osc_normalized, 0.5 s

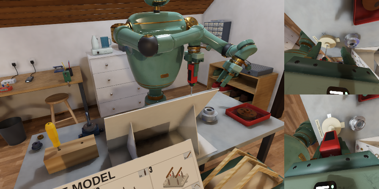R 317 88 212, 1 0 -100, 100 3 1, 42. L 405 219 159, -23 -41 -88, 87 -49 1, 65. Base. Camera 1035 -496 516, -85 31 -43, 38 92 -6

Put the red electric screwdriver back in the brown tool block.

[0.023, -0.114, 0.219, -0.003, -0.010, 0.008, 0.42, 0.000, 0.000, 0.000, 0.000, 0.000, 0.000, -0.18, 0.000, 0.000, 0.000]
